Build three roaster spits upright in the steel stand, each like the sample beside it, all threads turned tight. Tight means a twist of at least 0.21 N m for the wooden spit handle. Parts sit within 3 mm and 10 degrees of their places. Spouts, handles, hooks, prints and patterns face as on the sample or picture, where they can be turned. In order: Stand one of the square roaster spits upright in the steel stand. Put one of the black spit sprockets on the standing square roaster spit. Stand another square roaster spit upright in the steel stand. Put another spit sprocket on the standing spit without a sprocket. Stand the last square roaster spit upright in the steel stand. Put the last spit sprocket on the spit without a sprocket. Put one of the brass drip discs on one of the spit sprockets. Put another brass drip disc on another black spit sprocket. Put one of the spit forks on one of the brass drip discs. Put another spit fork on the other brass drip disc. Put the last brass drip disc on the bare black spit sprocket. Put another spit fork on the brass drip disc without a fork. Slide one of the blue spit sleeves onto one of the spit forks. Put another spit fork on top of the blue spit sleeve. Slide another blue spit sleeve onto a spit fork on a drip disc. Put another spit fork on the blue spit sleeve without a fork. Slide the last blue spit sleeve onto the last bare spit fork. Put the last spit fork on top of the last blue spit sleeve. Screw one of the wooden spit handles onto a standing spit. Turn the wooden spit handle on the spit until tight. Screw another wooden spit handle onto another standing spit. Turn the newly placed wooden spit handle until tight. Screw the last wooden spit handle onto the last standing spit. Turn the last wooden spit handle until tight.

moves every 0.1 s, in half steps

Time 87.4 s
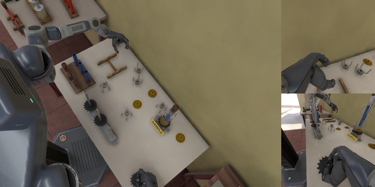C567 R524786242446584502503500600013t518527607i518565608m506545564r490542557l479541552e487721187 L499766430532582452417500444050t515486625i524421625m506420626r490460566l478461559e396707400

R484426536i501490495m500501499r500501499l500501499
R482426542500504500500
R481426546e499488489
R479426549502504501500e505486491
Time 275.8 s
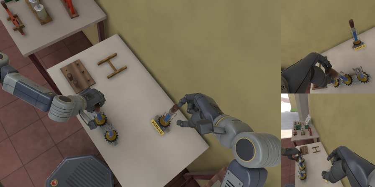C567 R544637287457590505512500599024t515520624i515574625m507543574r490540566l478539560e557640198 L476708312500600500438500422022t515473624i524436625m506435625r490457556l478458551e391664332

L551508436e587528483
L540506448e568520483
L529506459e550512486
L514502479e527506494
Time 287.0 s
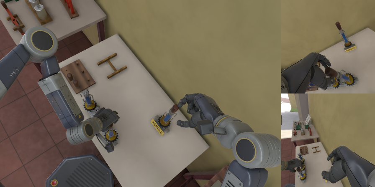C567 R544637287457590505512500599024t515520624i515574625m507543574r490540566l478539560e557640198 L488719298500600500437500422030t515476625i523430625m506430626r490460566l479461559e436631336

Lt500495500i500505500m500506500
Lt500495500i500505500m500506500
Lt500500499i500505500m500503500
Li500505500m500500499
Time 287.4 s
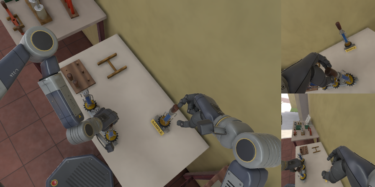C567 R544637287457590505512500599024t515520624i515574625m507543574r490540566l478539560e557640198 L488719298500600500437500422025t515475625i524435626m506434626r490460566l479461559e436631336

Lt500493498i500501499m500504498
Lt501485497i500503499m500506498r500500498l500500498
Lt501484497m500507498r500500497l501500497
Lt501487497i499505499
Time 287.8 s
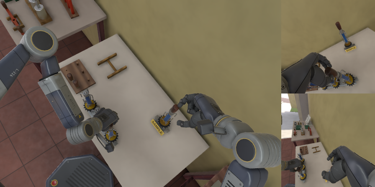C567 R544637287457590505512500599024t515520624i515574625m507543574r490540566l478539560e557640198 L488719298500600500437500422023t515472624i524435626m506434626r490460563l479461557e436631336

L498498501500514500500i499506498m500508497r500500497l501499497e495486504
L498498501500536500500t501487497m500509497r500500497
L498500501499564498500l500500498e467448521
L496500499499586498500r500500497l500500498e443448531
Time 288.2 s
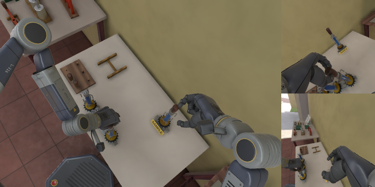C567 R544637287457590505512500599024t515520624i515574625m507543574r490540566l478539560e557640198 L489719298500600500414500449022t516472624i524435625m506435625r491460560l479460554e432625338

L494500500500598500500t500485496i499506498l500500498e422468531
L496500499500602500500t500483495i499507498m499509497r500499497l500499498
L498500501499602498500t500482495l500499498
L500498500499602498500r499499499
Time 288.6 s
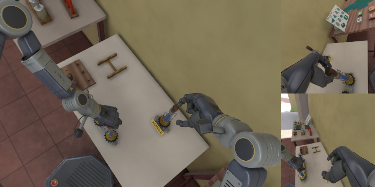C567 R543637288457590505512500599024t515520624i515574625m507543574r490540566l478539560e557640198 L488719298500600500401500514022t516472624i524436625m506435626r491459557l479459552e422614341

L499498498500602500500r499499499l500499499
L499500498500600500500e549468474
L499498498498600501500e539502484
L497498499498602501500i498508498m500510496r500498499e527532494
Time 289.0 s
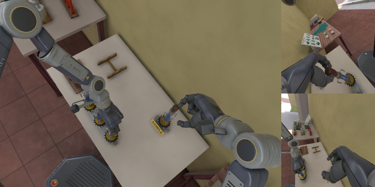C567 R544637287457590505512500599024t515520624i515574625m507543574r490540566l478539560e557640198 L489719298500600500447500585022t516472624i524435625m505434626r490458556l478458551e431606337

L495500497500602500500e518562503
L496500499500600500500e521578500
L496500501500600500500e534576489
L497500499500600500500
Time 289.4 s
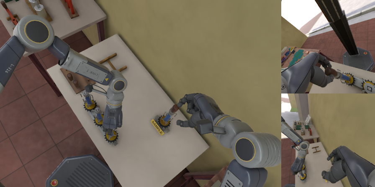C567 R544637287457590505512500599024t515520624i515574625m507543574r490540566l478539560e557640198 L488719298501600500521500598022t516472624i523435625m505435626r490457556l478458551e436620336

Re501500502 L501500496500600500500t499483495e568536456
L500500494500600500500e567534452
L498500494500602500500
L499500496500602500500
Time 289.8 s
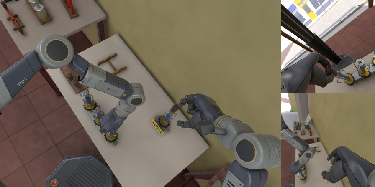C567 R544637287457590505512500599024t515520624i515574625m507543574r490540566l478539560e557640198 L488719298500600500583500555022t516472624i523435625m505435625r490457556l478458551e450626326

L499500496500588500500
L496500495500570500500
L497500497500544500500
L497500497500518500500t498483495m501509497
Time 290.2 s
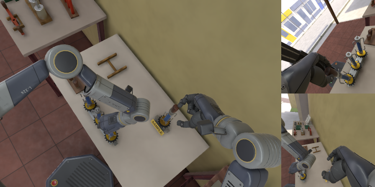C567 R544637287457590505512500599024t515520624i515574625m507543574r490540566l478539560e557640199 L489719298500600500599500514022t516472624i523435625m505435625r490457556l478458551e458625318

hold
hold
Lt498484496
L496500499t499492498i500504499m500505498
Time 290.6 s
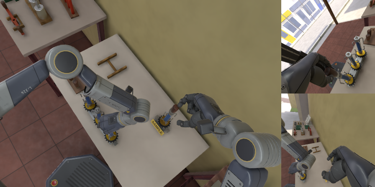C567 R544637287457590505512500599024t515520624i515574625m507543574r490540566l478539560e557640199 L488719298500600500599500514022t515472624i523436625m506434626r490457556l478458551e458624318

L494500500499494498500t501500500i500499500m499500500
L494500502500476500500t501501500i500498500m500498500
L496500501500452500500t501502500i499497500m500497500
L496500499500426500500t500503500i500496500m500496500
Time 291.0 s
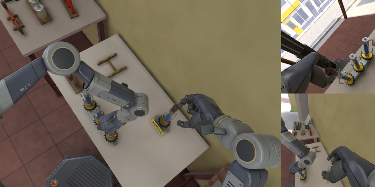C567 R544637287457590505512500599024t515520624i515574625m507543574r490540566l478539560e557640199 L488719298500600500592500539028t515475625i523433625m506431626r490457556l478458551e455625321

L496498499500408500500t500506500i500494500m500494500r500502502l500501502
L496498501499402498500t500504500r500501504l500501503
L496498501499400498500m500498500r500503504l501502506
L497498499500400500500r500501506l500501504e429488547
